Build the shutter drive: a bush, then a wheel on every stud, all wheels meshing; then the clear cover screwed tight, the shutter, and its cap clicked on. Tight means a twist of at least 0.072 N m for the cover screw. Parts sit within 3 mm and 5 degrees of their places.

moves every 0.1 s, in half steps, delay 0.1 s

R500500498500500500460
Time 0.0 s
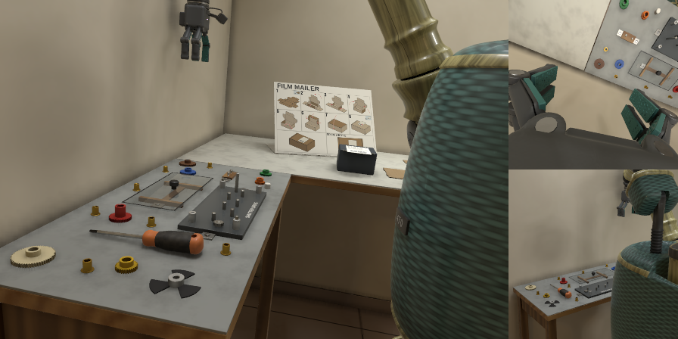C514 R455497538500600500491500400112e537413453

R505510497500500500460
R509524493500500500460
R516548488500500500460
R522572485500500500460
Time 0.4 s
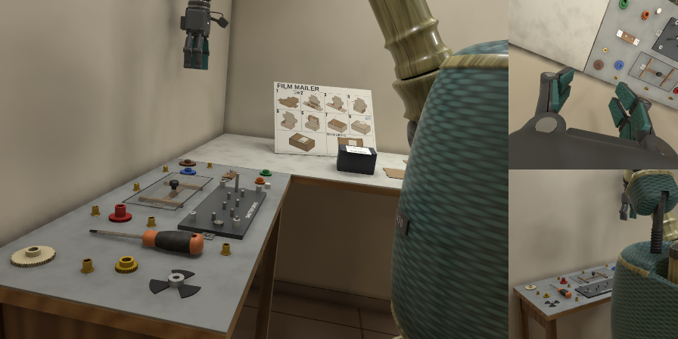C514 R456501537500600500491500400063e537413453

R527586482500500500472e494502489
R529592480e492504489
R530594476500502500500e491506493
R532596476e490506499
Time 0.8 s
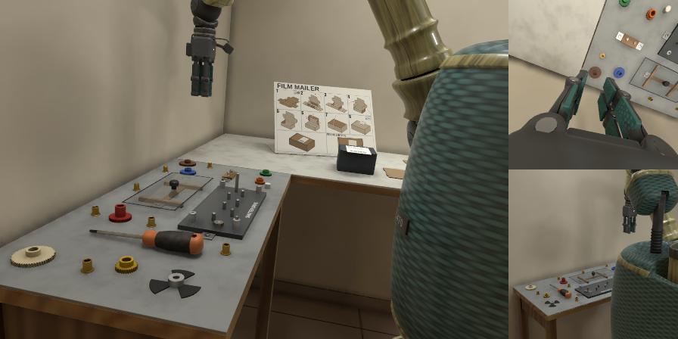C514 R462520534500600500491500400030e536413451

R531596478e488508502
R529594478
R527592480
R523590483
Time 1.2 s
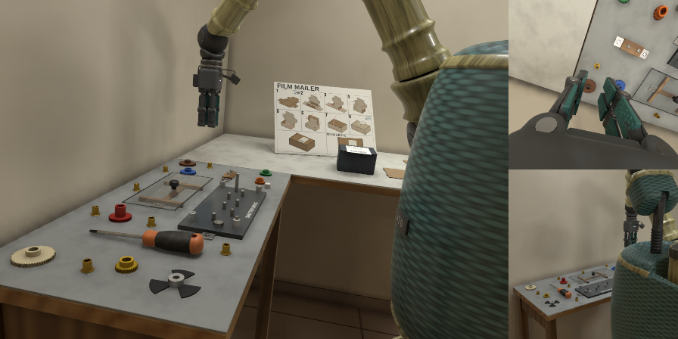C514 R469542529500600500490500400030e533415452

R516574490
R507556495e476516513
R502530498e481512505
R500510500e494506501
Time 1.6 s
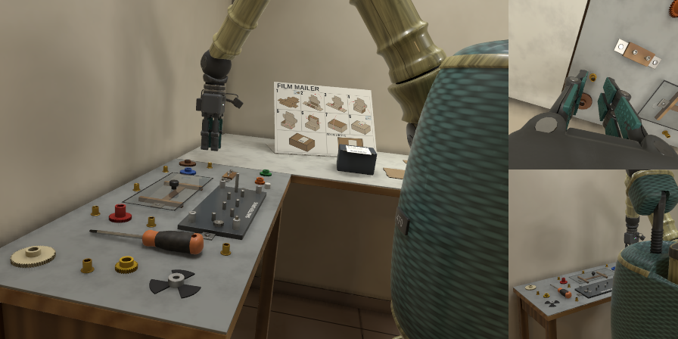C514 R471557527500600500490500400030e529419456

Re500502500
hold
hold
hold
R500512498500500500492
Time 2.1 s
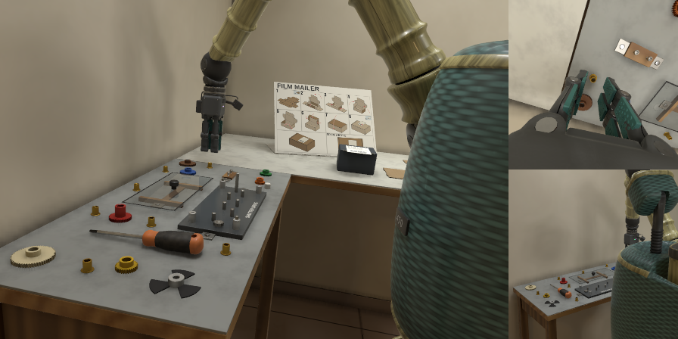C514 R471557527500600500490500400030e528419456

R500526498
R498540500
R498544500
R500538500
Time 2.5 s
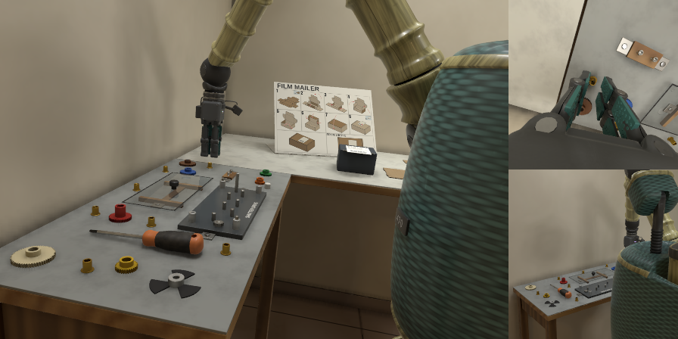C514 R471563527500600500490500400022e525421459

R500528500502500500500
R502514498
hold
hold
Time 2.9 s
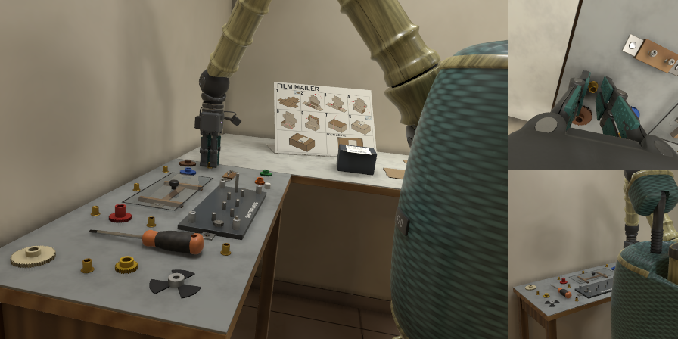C514 R471569527500600500490500400022e523424461

R500500500500500500478
hold
hold
hold
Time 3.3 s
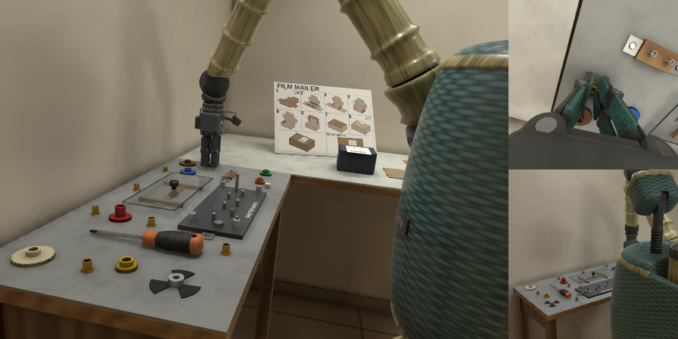C514 R471569527500600500490500400006e523424461

hold
hold
R500482500
R500460498
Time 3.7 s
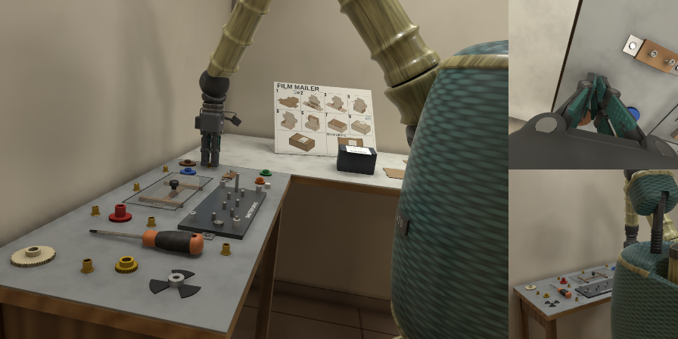C514 R471569527500600500490500400005e523424461

R503436494
R506426485e531472456
R514436462
R521456438500502498500
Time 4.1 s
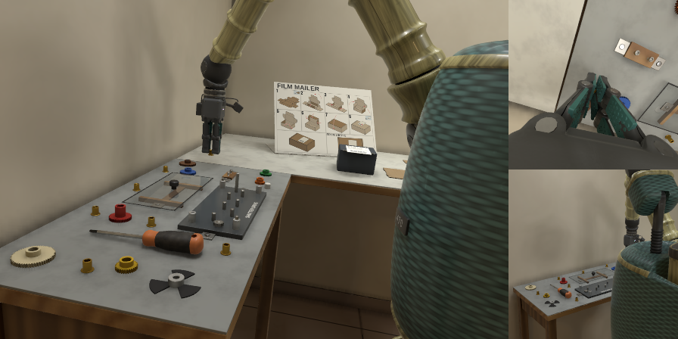C514 R472557526500600500490500400005e529419455

R530478421
R533492410498502500500
R536500404e536480433
R536500404e537484427
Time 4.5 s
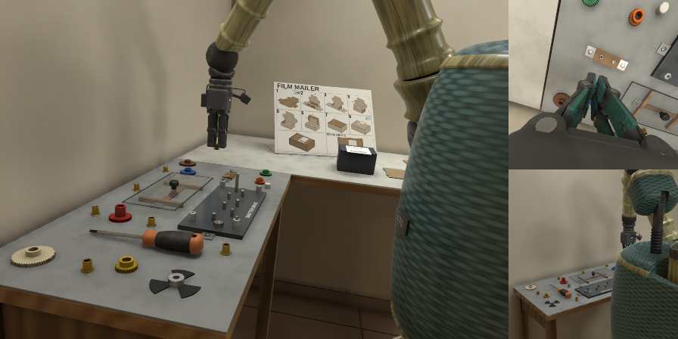C514 R478551509500600501489501401005e537413441

R536500402e539486427
R536500402
R536500404498502500500
R536500406e558480460
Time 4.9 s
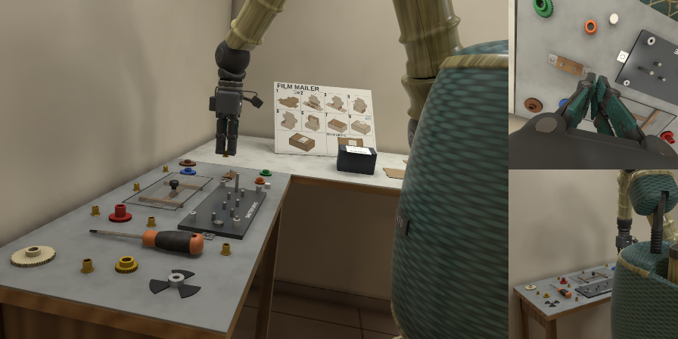C514 R486551488500600501489501401005e545410424

R533498414e559482470
R527500425e551484481
R518510446e531486509
R508516471e509492520
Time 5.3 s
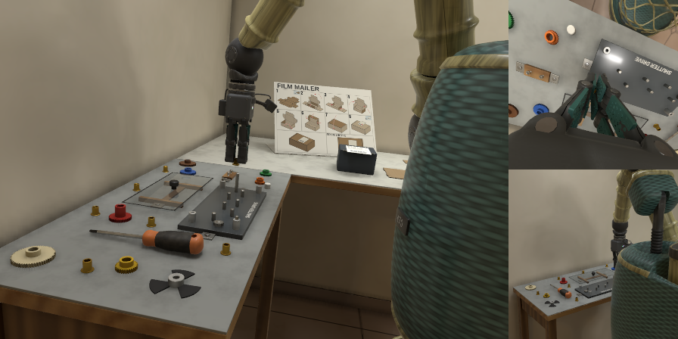C514 R493551469500600501488501401005e557406415

R503514490e500498514
Re499500506
R500498498
hold
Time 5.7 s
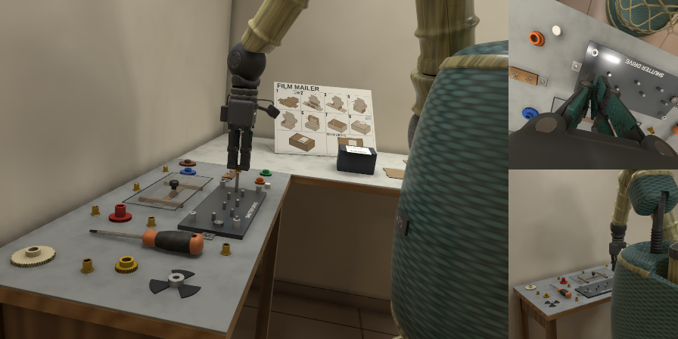C514 R495554465500600500488500401005e559405418

hold
R498502498
R498504498
R500508498
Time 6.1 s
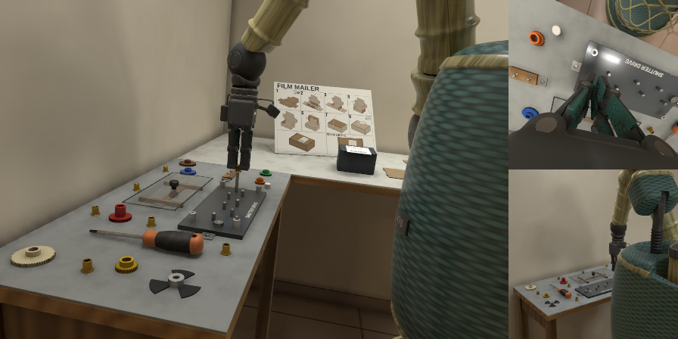C514 R495554465500600500488500401005e559405418

R500510500
R500510500
R500510500
R500510500
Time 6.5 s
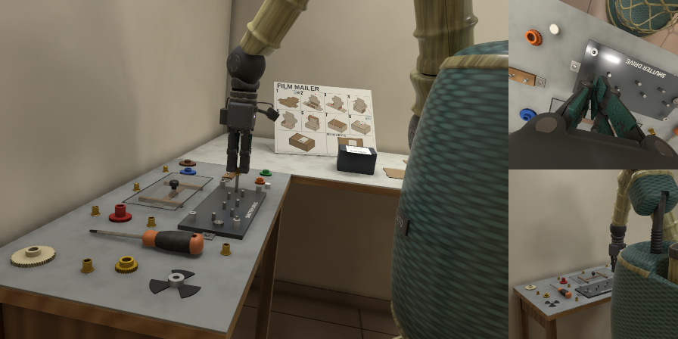C514 R494556465500600500488500401005e557406419

R500510500
R500512500
R500512500
R500510500
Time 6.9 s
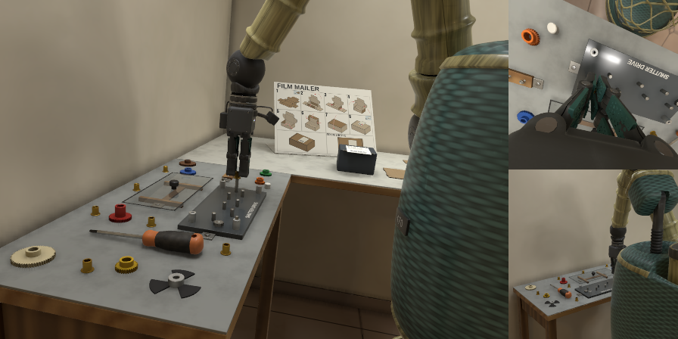C514 R494558465500600500488500401005e555406420

R500508500
R500510500
R500512500
R500512500
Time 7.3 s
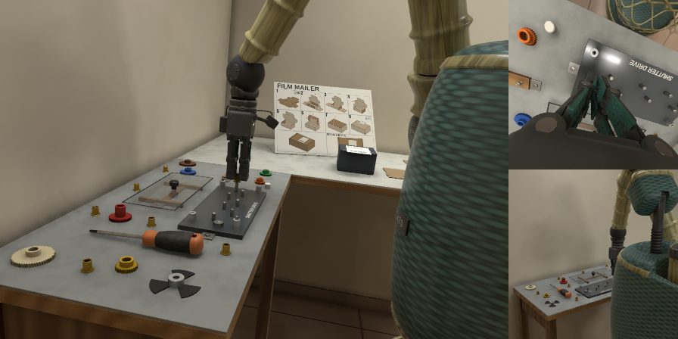C514 R495560465500600500488500401005e553407421

R500510500
R500510500
R500510500
R500510500
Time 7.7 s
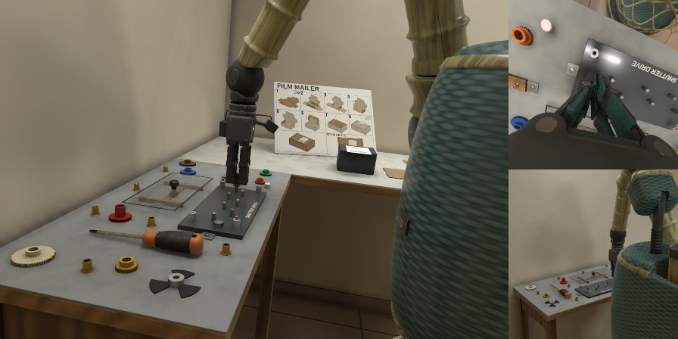C514 R495562465500600500488500401005e551407423

R500510500
R500510500
R500510500
R500510500
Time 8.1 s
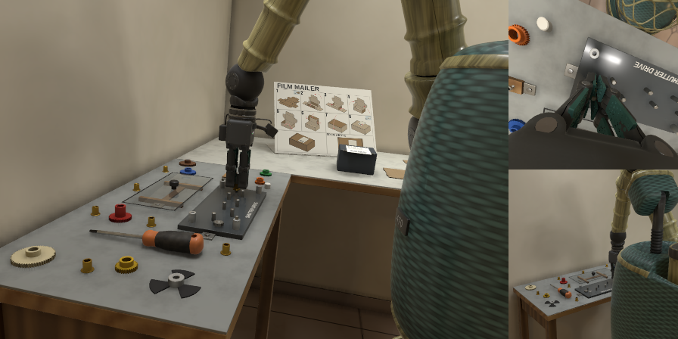C514 R495565465500600500488500401005e549408424

R500510500
hold
hold
R500500500
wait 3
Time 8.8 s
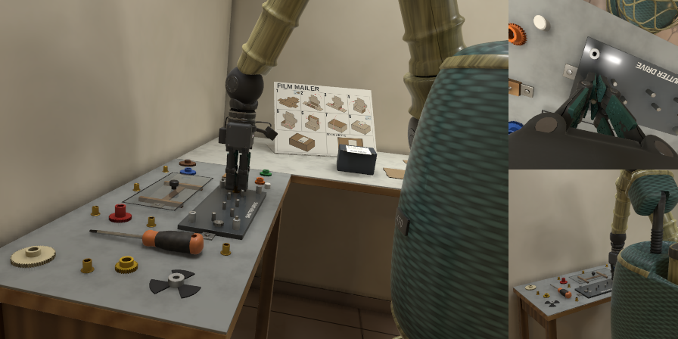C514 R495567465500600500488500401005e548408425

R500500500500500500510
R500500500500500500508
hold
hold
R500494500
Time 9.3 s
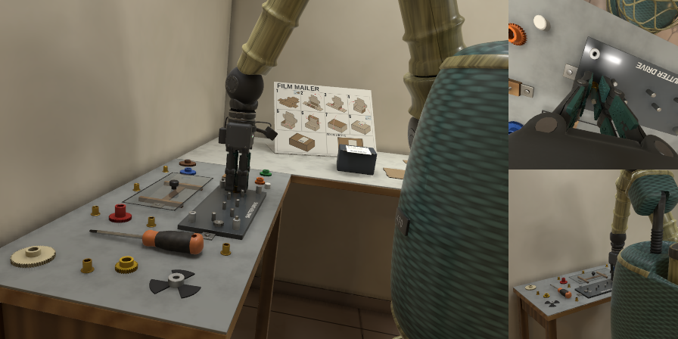C514 R495567465500600500488500401014e548408425

R500478498
R498458500500500500516
R491436507
R475432519
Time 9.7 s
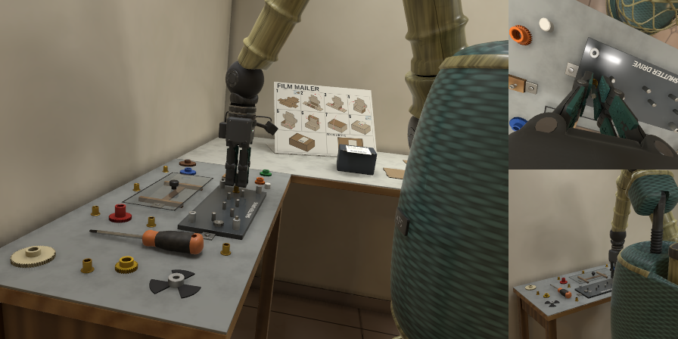C514 R494562465500600500488500401016e552407423

R452452536
R434476553e459514516
R420494561e437522529
R418500563e434524539
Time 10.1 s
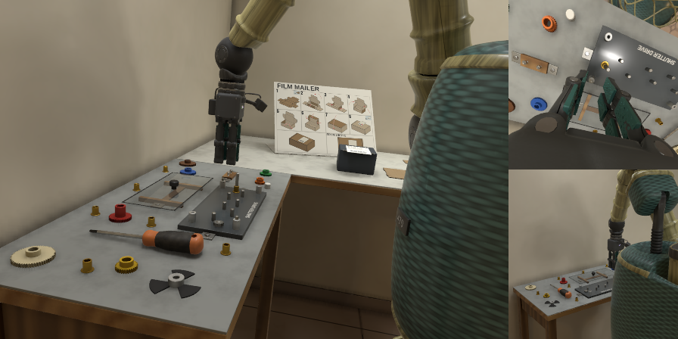C514 R485551473500600499488499401030e552407422

R416500565502502500500e433526545
R416500565e437528545
R416500565e439530546
R418500565e441534546
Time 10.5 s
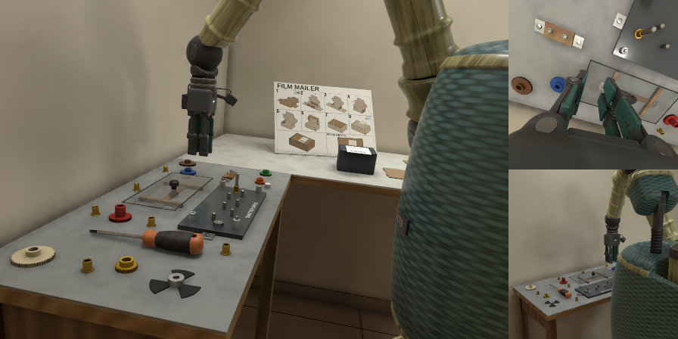C514 R466551487501600500487500401030e538413432

R418502565e443536546
R423504559
R437510547
R455518534
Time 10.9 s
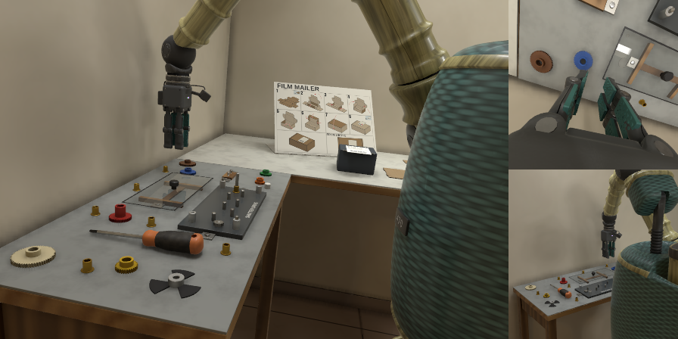C514 R449551501501600500487500401030e525421442

R477528517
R493530505
R500518498
R500506498
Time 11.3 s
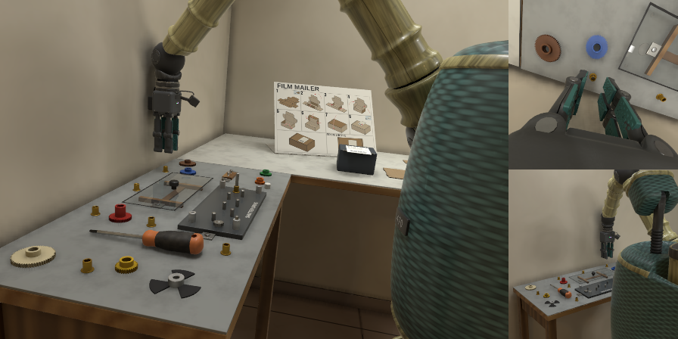C514 R442556505500600500487500401030e519426448

hold
hold
hold
R500512500500500500492
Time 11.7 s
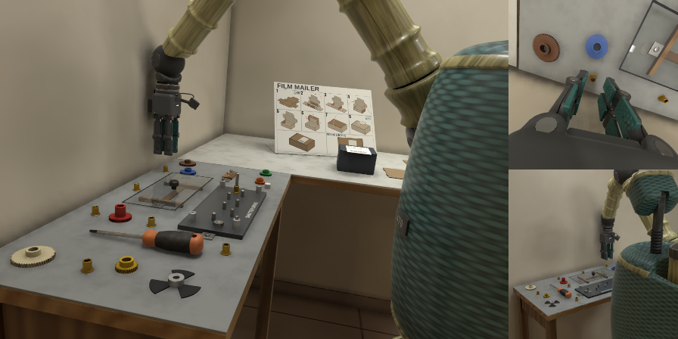C514 R442557505500600500487500401030e519426448

R502526500
R502540500
R500546500e477520507
R500540500
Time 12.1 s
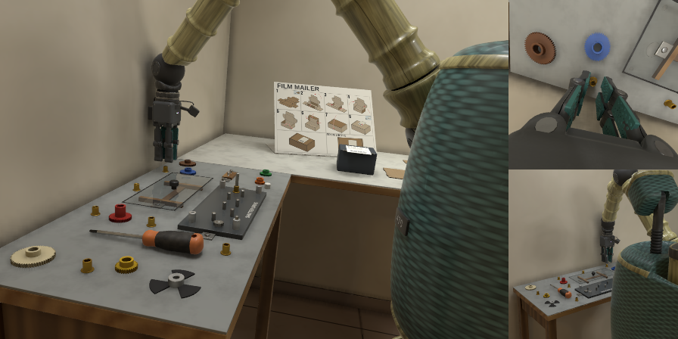C514 R443564505500600500487500401022e517427449

R500528500
R500512500
hold
hold
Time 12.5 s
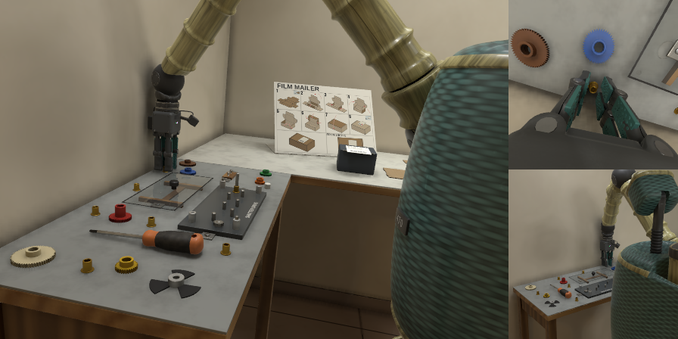C514 R442569505500600500487500401022e513430450

R500500500500500500478
R502500500
hold
hold
hold
